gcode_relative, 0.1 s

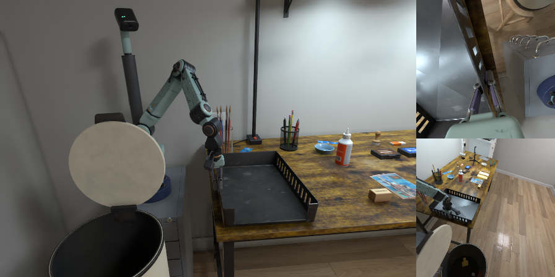R 273 -239 34, 6 0 -100, -100 0 -6, 3. Camera 220 -900 458, 4 93 -36, 100 -6 -4

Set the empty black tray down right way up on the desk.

G91 G1 X0.0 Y0.0 Z0.0 A0.0 B0.0 C0.0 S0.1
